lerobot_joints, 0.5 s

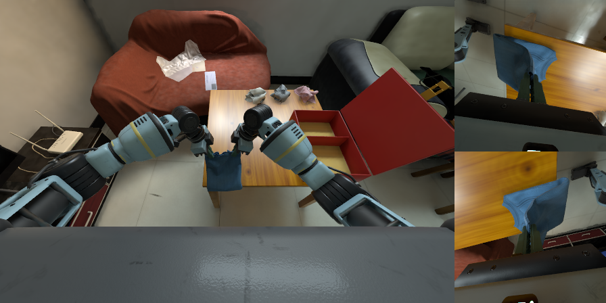R joints 73 9 -44 77 50 -92 -47, 541 -31 670, -6 32 -94, -100 0 6, 4. L joints 86 23 -69 81 71 -77 -40, 536 69 664, -6 -31 -95, 100 -1 -6, 4. Torso joints 331. Base. Head 0 58. Camera 207 0 1217, 53 0 -85, 0 -100 0
{"right_j1.pos": 73.1, "right_j2.pos": 9.1, "right_j3.pos": -44.2, "right_j4.pos": 77.1, "right_j5.pos": 50.4, "right_j6.pos": -92.2, "right_j7.pos": -46.8, "right_grip.pos": 4, "left_j1.pos": 85.8, "left_j2.pos": 23.2, "left_j3.pos": -68.9, "left_j4.pos": 80.7, "left_j5.pos": 70.8, "left_j6.pos": -77.4, "left_j7.pos": -40.2, "left_grip.pos": 4, "t1.pos": 330.9, "forward.pos": 0.0, "left.pos": 0.0, "turn_left.pos": 0.0, "pan.pos": 0.0, "tilt.pos": 58.1}

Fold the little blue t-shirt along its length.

{"right_j1.pos": 74.1, "right_j2.pos": 8.0, "right_j3.pos": -44.2, "right_j4.pos": 71.9, "right_j5.pos": 50.5, "right_j6.pos": -90.4, "right_j7.pos": -49.1, "right_grip.pos": 0, "left_j1.pos": 86.0, "left_j2.pos": 20.9, "left_j3.pos": -68.9, "left_j4.pos": 74.9, "left_j5.pos": 71.4, "left_j6.pos": -76.6, "left_j7.pos": -43.6, "left_grip.pos": 5, "t1.pos": 330.9, "forward.pos": 0.1, "left.pos": 0.1, "turn_left.pos": 0.0, "pan.pos": 0.0, "tilt.pos": 58.1}
